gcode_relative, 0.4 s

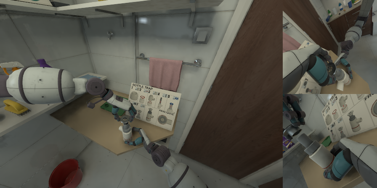R 574 156 26, -3 96 -29, 100 3 1, 58, tips 22 19 153, 29 97 155, 6 98 155. L 578 163 213, 2 -2 -100, -20 98 -2, 50, tips 22 -21 153, 34 -92 155, 9 -92 154. Base. Camera 211 12 659, 81 11 -57, 14 -99 0

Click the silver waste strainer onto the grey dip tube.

T1 G91 G1 X0.5 Y-0.1 Z-0.3 A0.0 B0.0 C0.0 S43.3
T2 G91 G1 X-2.6 Y-1.2 Z-5.9 A-0.2 B0.0 C-0.4 S35.3
